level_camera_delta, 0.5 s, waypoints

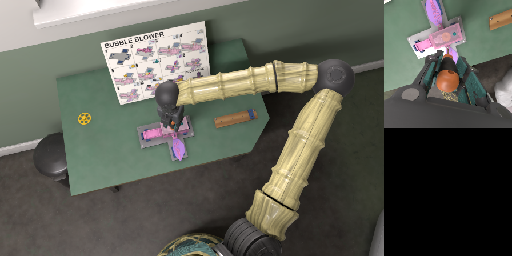R -75 1190 464, 0 100 0, 93 0 -37, 30. Base. Camera 2141, 0 94 35, 100 0 0

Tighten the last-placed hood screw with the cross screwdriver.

R504500502500384501490 B500500500
